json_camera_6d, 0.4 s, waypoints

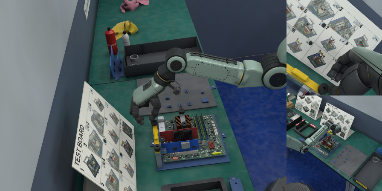R 18 87 1333, 12 79 61, -99 12 3, 19, tips 18 43 146, 31 81 150, 8 80 150, -13 48 79. Base. Camera 991, -12 -79 -61
{"arm": {"position": [0.018, 0.087, 1.333], "rotation": [0.047, 0.604, -0.795, -0.992, 0.121, 0.034], "gripper": 0.019, "thumb": [0.018, 0.043, 0.146], "index": [0.031, 0.081, 0.150], "middle": [0.008, 0.080, 0.150], "ring": [-0.013, 0.048, 0.079]}, "base": [0.000, 0.000, 0.000]}

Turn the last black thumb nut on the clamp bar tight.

{"arm": {"position": [0.020, 0.108, 1.310], "rotation": [0.044, 0.604, -0.796, -0.989, 0.139, 0.051], "gripper": 0.035, "thumb": [0.019, 0.026, 0.149], "index": [0.031, 0.081, 0.150], "middle": [0.008, 0.081, 0.150], "ring": [-0.013, 0.048, 0.080]}, "base": [0.000, 0.000, -0.001]}
